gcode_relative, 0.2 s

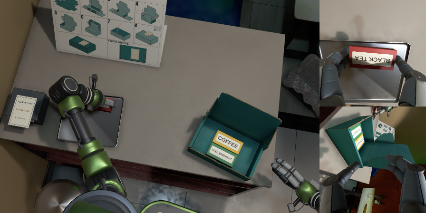R 421 -179 141, 44 86 -25, 5 25 97, 60, tips 0 -39 145, 12 38 146, -12 38 147. L 463 492 29, 19 4 -98, 16 -99 -1, 100, tips 0 58 146, 12 -59 147, -12 -59 147. Base. Camera 134 137 1365, 28 9 -96, 33 -94 0

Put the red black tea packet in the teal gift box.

T1 G91 G1 X0.0 Y0.0 Z0.0 A0.0 B0.0 C0.0 S60.2
T2 G91 G1 X0.0 Y0.3 Z5.0 A0.0 B0.0 C0.0 S84.7
